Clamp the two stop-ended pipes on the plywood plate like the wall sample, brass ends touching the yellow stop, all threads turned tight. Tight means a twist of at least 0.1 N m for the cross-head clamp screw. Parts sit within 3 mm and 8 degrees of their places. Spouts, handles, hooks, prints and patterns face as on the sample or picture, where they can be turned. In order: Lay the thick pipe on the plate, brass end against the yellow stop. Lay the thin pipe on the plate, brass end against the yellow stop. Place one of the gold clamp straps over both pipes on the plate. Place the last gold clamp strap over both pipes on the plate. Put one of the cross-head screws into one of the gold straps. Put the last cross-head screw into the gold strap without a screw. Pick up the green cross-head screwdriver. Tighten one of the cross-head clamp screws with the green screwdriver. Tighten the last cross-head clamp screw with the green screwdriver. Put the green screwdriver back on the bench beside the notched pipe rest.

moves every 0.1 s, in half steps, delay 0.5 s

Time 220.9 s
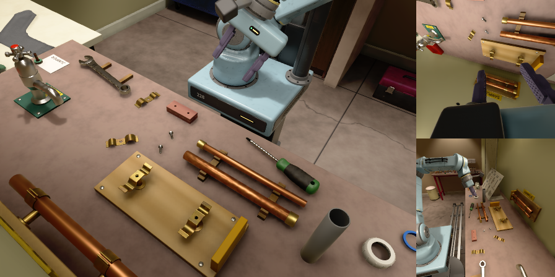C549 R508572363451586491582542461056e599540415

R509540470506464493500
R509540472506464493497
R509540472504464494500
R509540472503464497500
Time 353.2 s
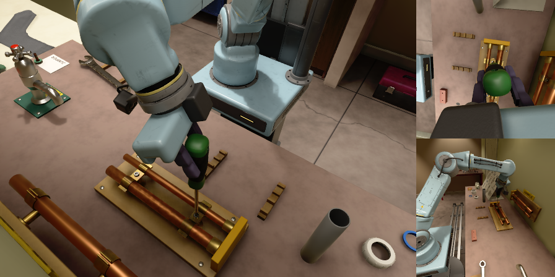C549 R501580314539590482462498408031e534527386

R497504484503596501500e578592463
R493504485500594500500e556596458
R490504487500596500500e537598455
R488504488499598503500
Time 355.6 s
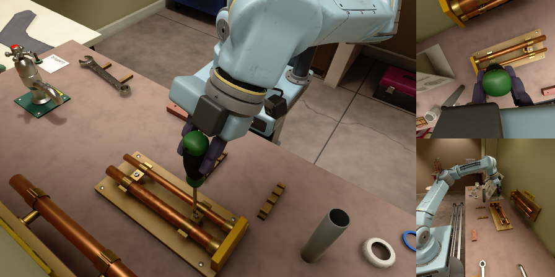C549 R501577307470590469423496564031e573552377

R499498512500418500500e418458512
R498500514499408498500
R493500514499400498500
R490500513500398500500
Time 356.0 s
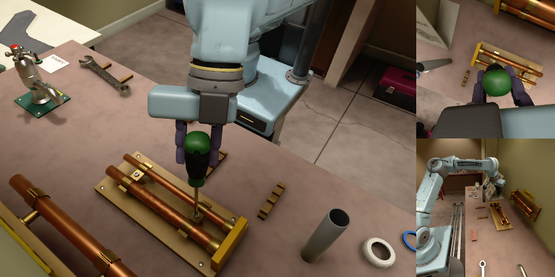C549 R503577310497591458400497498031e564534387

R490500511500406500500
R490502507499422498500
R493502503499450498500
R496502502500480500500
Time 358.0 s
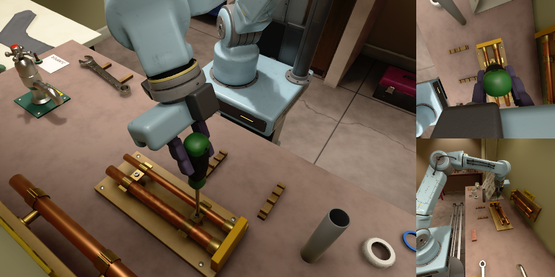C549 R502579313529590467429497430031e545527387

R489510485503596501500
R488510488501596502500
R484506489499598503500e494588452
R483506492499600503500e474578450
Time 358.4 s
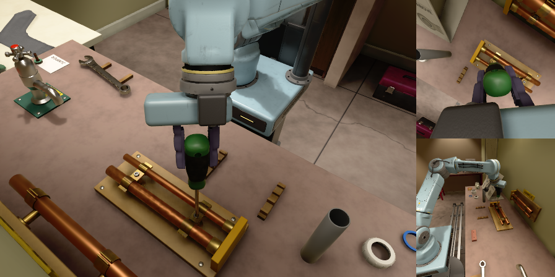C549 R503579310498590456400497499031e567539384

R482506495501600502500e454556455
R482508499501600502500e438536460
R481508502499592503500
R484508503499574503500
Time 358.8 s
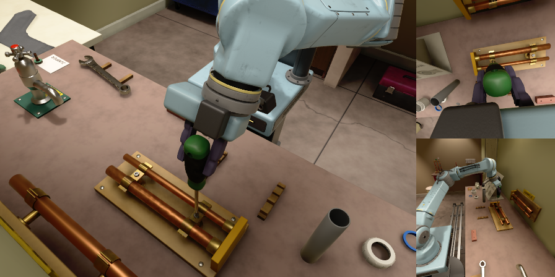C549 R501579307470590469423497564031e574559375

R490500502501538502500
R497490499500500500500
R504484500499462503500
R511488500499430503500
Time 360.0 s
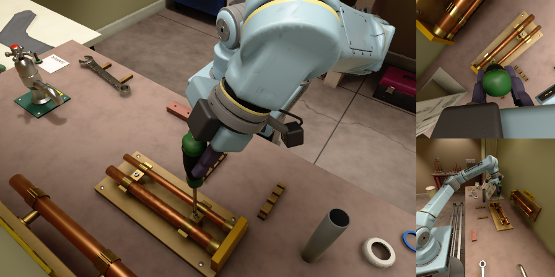C549 R499577306459590483455496589031e570564370

R502500514500404500500e416420533
R501498517500402500500e404434525
R498498516500400500500e396450513
R495500513500398500500e395470501
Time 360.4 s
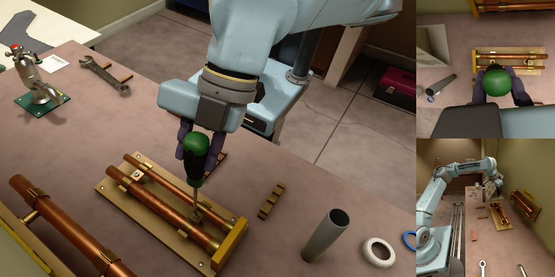C549 R502577308482590460406496534031e571546381

R492500512499396498500e397490489
R490502511499400498500
R489502509500416500500
R492502506500442500500e463522475
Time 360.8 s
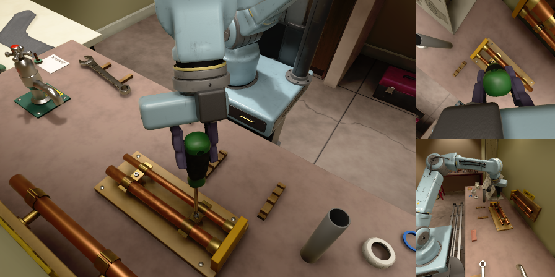C549 R503578311514591460408497462031e555529388

R495500502499472498500e488516483
R500502500500492500500
hold
R500500500
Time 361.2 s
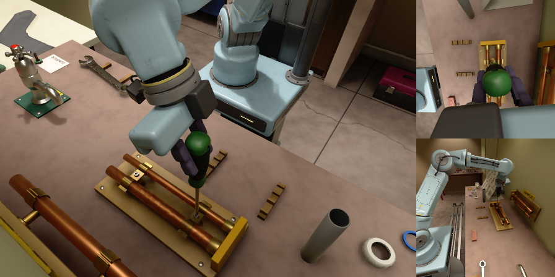C549 R501578314539590482461498408031e533526387

R498504501499496498500
R498510501499486498500
R500514500499492498500
R504510498500522500500
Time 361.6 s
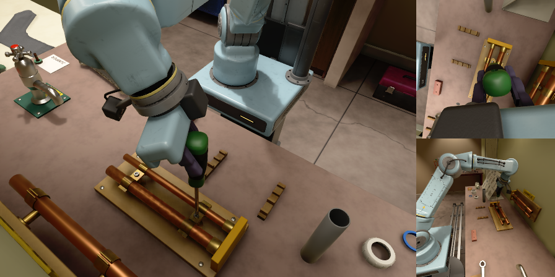C549 R500578315543590493487498401031e528528384

R510508493500558500500
R513506490500586500500
R513506485500602500500
R511506484500606500500
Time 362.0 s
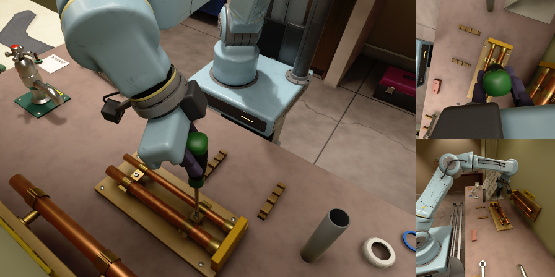C549 R500579315543590495492498400031e527529383

R508506483502606499500
R503506483502604499500
R501506482503600501500e602578472
R499506483501598502500e589594465
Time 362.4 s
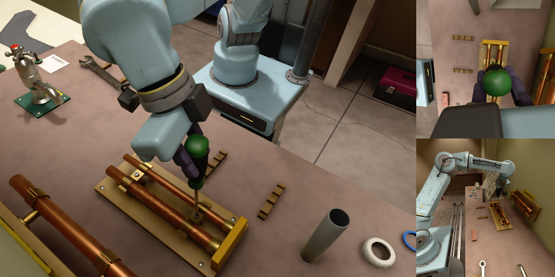C549 R501580314538590479456497410031e536527385

R495506485501596502500e569598463
R492506486500596500500e548600459
R490506487498596501500e525598454
R489504490499596503500e506592454
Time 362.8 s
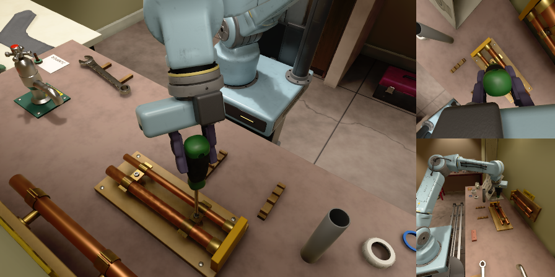C549 R503580311511590458405497468031e559533385

R485504491499600503500e483582451
R483504492499602503500
R481506497499602503500
R483506501499598503500
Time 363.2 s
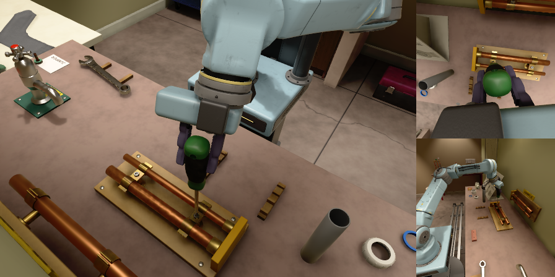C549 R502580308480590461408497540031e574553378

R484506503501584502500
R486504502501560502500e450492485
R492496501499524503500e481488497
R500486500500486504500
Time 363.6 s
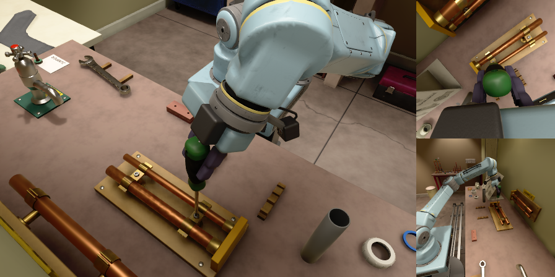C549 R499579307459590485460497592031e570569368

R506484499500448504500
R513490499500418500500
R517496499500402500500
R516496502500394500500e557454549
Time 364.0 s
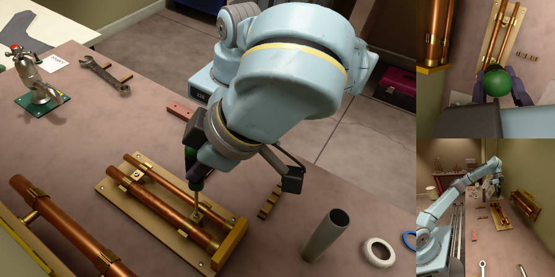C549 R497579307457590512520497598031e558570363

R515498504500394500500
R512498508500400500500
R513498510498404501500
R512498512500408500500
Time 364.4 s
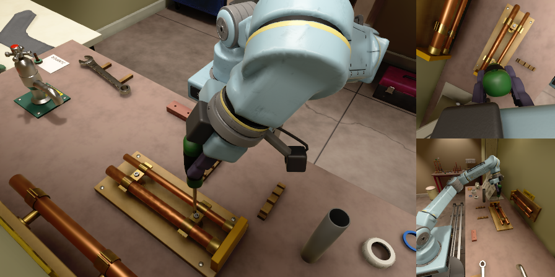C549 R498577306455589496485496599031e566567367

R508500514500408500500e448412541
R504500514500404500500e428420534
R502500514500402500500
R500498515500402500500
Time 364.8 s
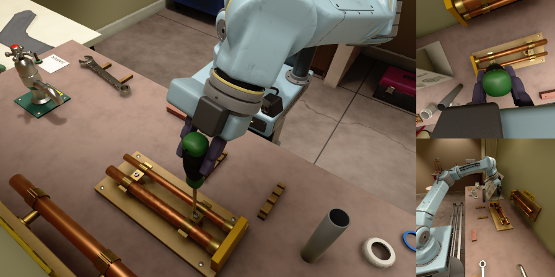C549 R501577307471590467419496559031e574553377

R498498516500400500500
R493500514500402500500
R490502513499398498500
R489502509499406498500e421514474
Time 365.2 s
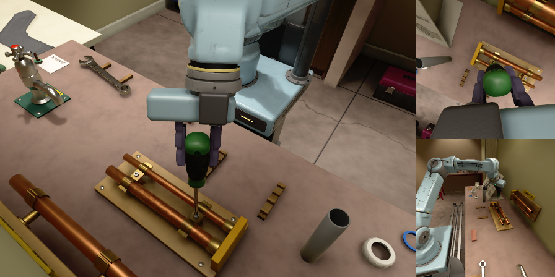C549 R503578310501590457401497490031e563534387

R488502508500424500500e440520474
R495502504500452500500e462516484
R496500502499480498500
hold
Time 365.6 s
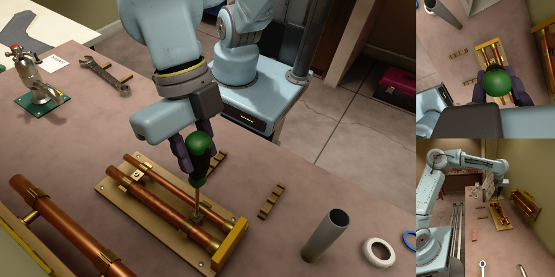C549 R502578313531590470434498425031e541524389

R500500500500500500500
hold
R498506501500492500500
R496516502500482500500
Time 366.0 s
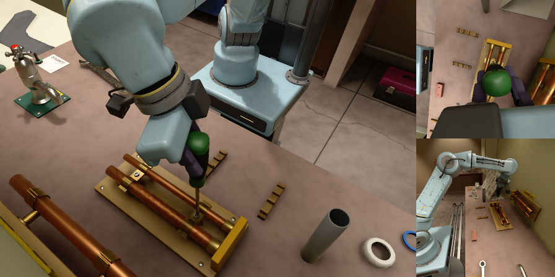C549 R500578315543590492485498401031e527527385

R497516499501498502500e509508491
R507506497500534500500
R512506492501568502500
R513506490500590500500
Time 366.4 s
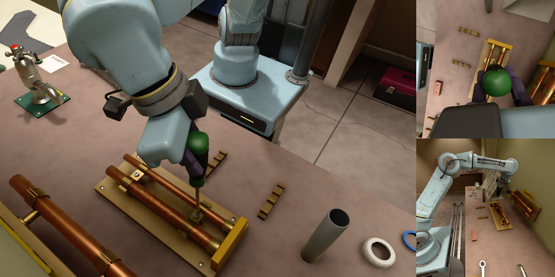C549 R500578315543590493488498401031e526528385

R511506486500602500500
R509506485502608499500
R505506482503606501500
R503506483503602501500e609564480
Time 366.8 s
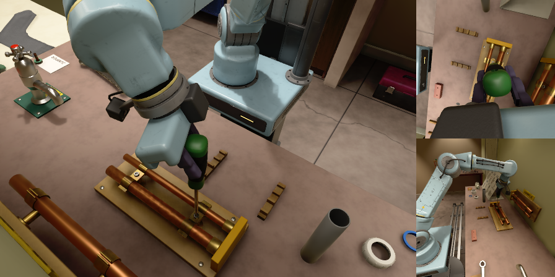C549 R501580315542590487475498403031e529528384

R500506485501598502500e601580471
R497506484501596502500e585592464
R495506485501594502500e564598461
R492506486501596502500e545600458
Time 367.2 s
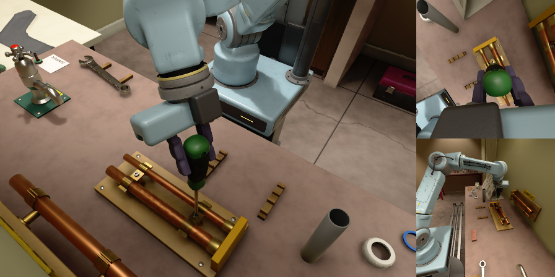C549 R502580312521590462415497448031e549528387

R490506487499594503500e524596456
R486506489499596503500e501588453
R483506492499600503500e482578454
R482506495499602503500e462564454
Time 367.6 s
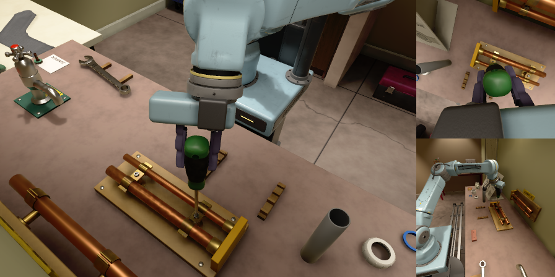C549 R502580309490590458402497518031e569543382

R481506497499600503500e446546456
R483506501499596503500e439524466
R484506503499578503500e444506477
R488504503501554502500e458490488
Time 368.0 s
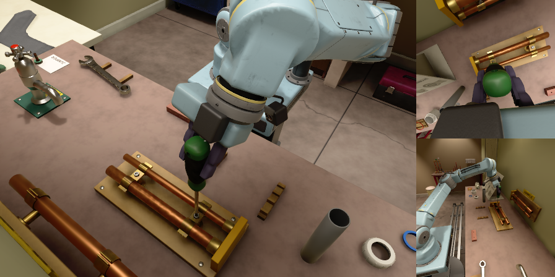C549 R500580307464590476438497579031e574562373

R494494501501516502500e486480502
R502486499499478503500
R508484499499442503500
R514492498501416502500
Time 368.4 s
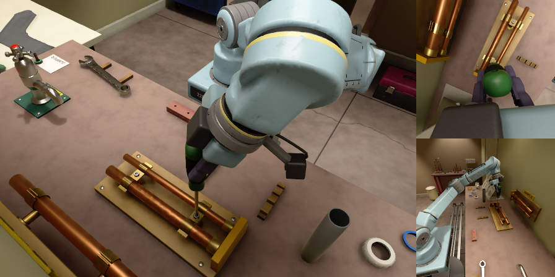C549 R497580307456590505506497600031e563571364

R515496500500400500500
R517496503498394501500
R516498506498398501500
R515498509500402500500
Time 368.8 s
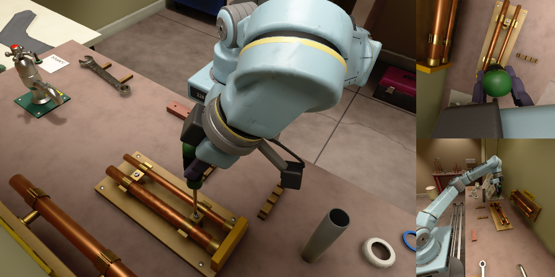C549 R497578307456590506507497600031e559567364

R511498510500404500500e479410551
R509498511500404500500e458410547
R509498511500410500500e446424537
R504498514500418500500e440438527
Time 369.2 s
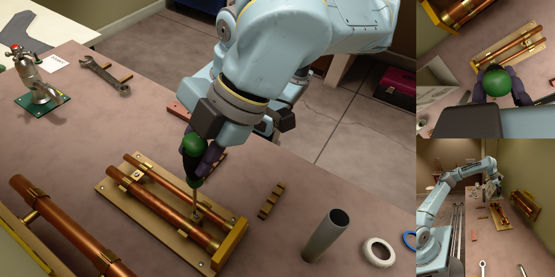C549 R500578307464590474436497577031e572558374

R501500513500426500500
R500500511500424500500
R497500512500412500500
R496500515500402500500
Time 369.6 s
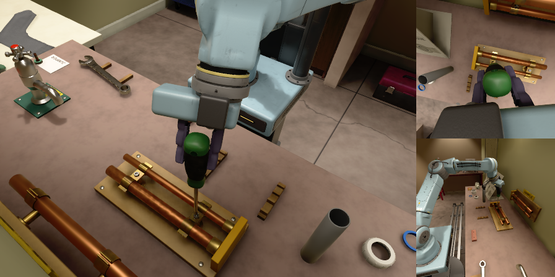C549 R502578309491590458401497515031e569539385

R491500515499398498500
R490500513499400498500
R488502508497414499500e434522470
R492502506498434501500e464530468
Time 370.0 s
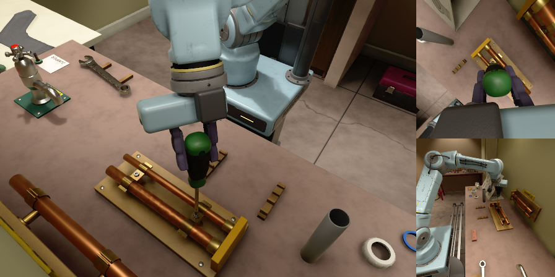C549 R503578311517590461410497456031e554527390

R495502502500464500500e484520479
hold
hold
R502502499
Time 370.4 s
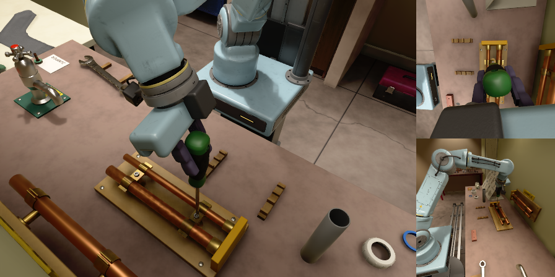C549 R501578314540590483465498406031e532524388

R502504499500498500500
R500510500500488500500
R498514501500486500500
R502512499500514500500
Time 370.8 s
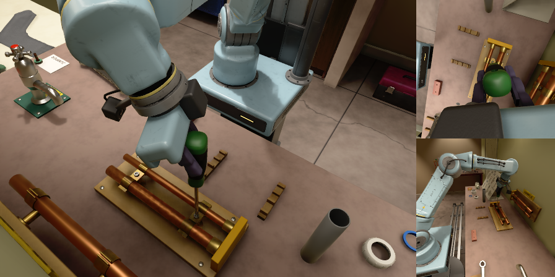C549 R500579315543590492487498401031e527528384

R509512496500552500500
R513512490503582501500
R514512487504600500500
R511512484503604501500
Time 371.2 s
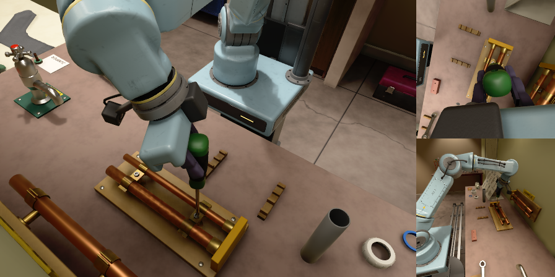C549 R500580315544590495493498400031e527529383

R508512483503606501500
R505512482504604498500
R502512484502598499500e602576472
R499512483502598499500
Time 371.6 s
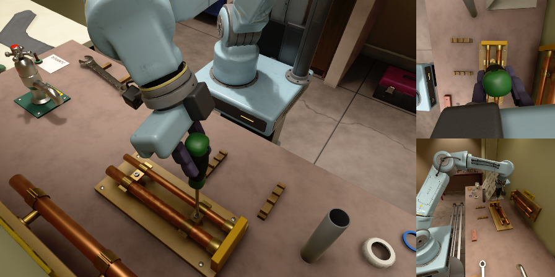C549 R502580314537590476450497413031e535527386

R496510482503598501500
R493506485500590500500
R492506488498578501500
R494506492498560501500e515568469
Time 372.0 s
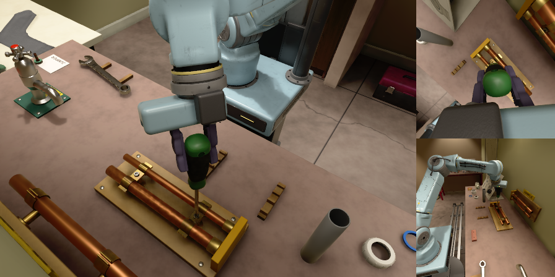C549 R503579311509590456404497473031e558532386

R496506495498532501500e507542482
R498506496498510501500
hold
hold
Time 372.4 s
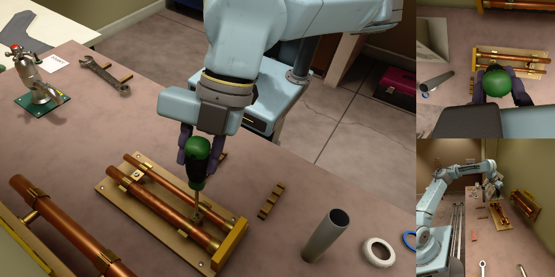C549 R502580308480590462409497541031e574551379

R494506496498526501500
R490504493498556501500
R486504493501582502500
R482504495499598503500
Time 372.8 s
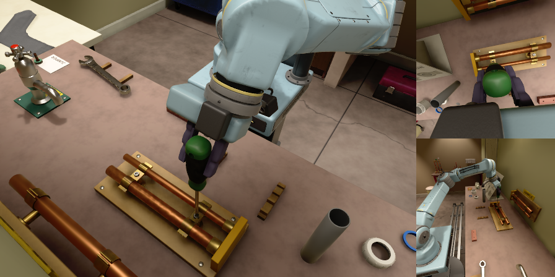C549 R502580308471590467419496559031e575560375

R481504497499602503500e443546455
R483504501499594503500
R484504503499578503500e445502479
R488504503499556503500e458490488
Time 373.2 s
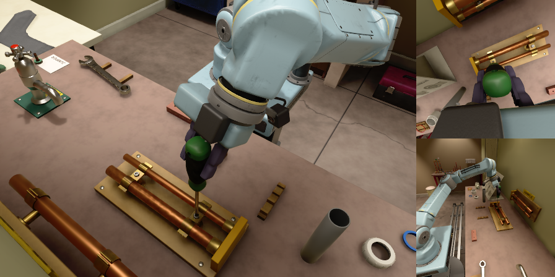C549 R501580307464590476439496579031e575564372

R492504501501530502500
R494504501501510502500
hold
R498504501
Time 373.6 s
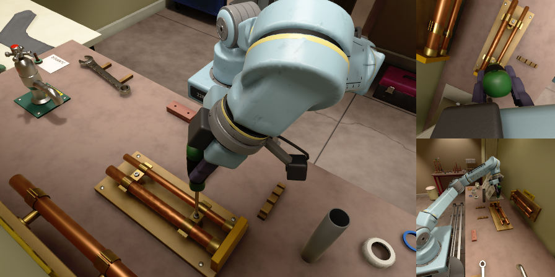C549 R498580307456590506506497600031e563572364

hold
R500494500501488502500
R501486497501470502500
R506484499499440503500
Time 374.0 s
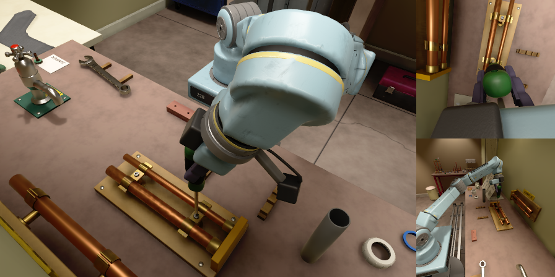C549 R497580307458590514525497597031e557569362

R514492498500416500500
R517496499500400500500
R516496502498394501500e557452549
R516496506498396501500
R515498509500400500500
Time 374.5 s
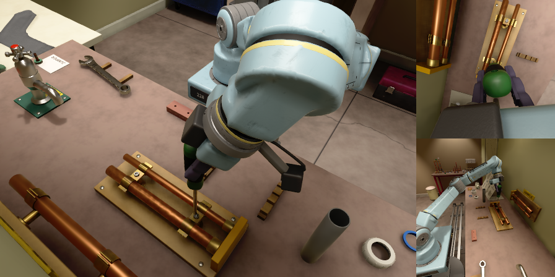C549 R497578307456589507509497600031e559569363

R511500510500404500500
R508498512498406501500
R508498512500406500500e446414541
R505500515500406500500
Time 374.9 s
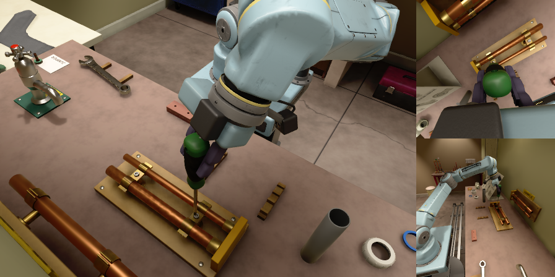C549 R500578307464590475438497578031e572562372

R502500514500404500500
R498498516500402500500
R496500515498402501500
R493500514498400501500
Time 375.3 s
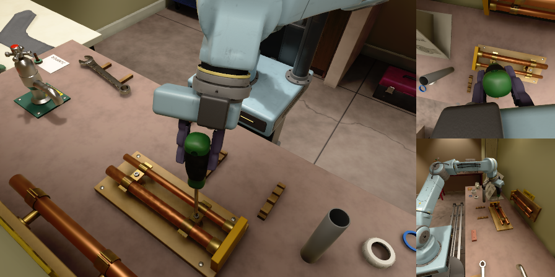C549 R503578309490590457401497516031e570542383

R490500513500398500500
R489502509500410500500
R490502507499426498500e449526470
R495502504499454498500
